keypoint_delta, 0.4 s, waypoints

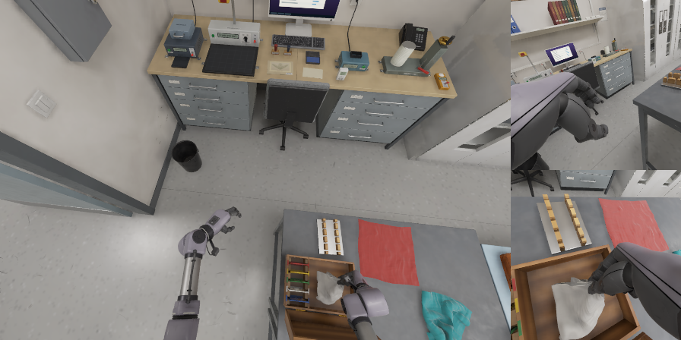R 373 980 -84, -40 91 -14, 73 41 55, 0, tips 13 38 126, 21 52 126, 5 52 126, -12 43 56, -28 40 51. L -89 887 151, 47 88 10, -39 30 -87, 43, tips 15 -18 124, 23 -76 125, 5 -76 125, -11 -40 66, -27 -37 59. Base. Camera 1867, 0 91 41, 100 0 0

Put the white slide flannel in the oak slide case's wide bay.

R522506497493496494499500498t505529489i499487495m500488493r500500500l500500501 L499500500500500496503498503t500500500i500500500m500500500r500500500l500500500 B500500500
